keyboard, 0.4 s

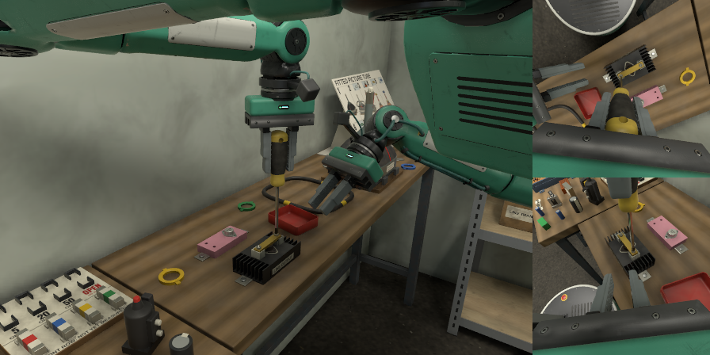R 104 312 676, -65 63 -41, -53 1 85, 24. L 20 223 654, -1 100 0, -96 -1 -26, 31. Camera 414, 0 35 94, 100 0 0

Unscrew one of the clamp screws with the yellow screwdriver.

L> d2 w2 q46 x31
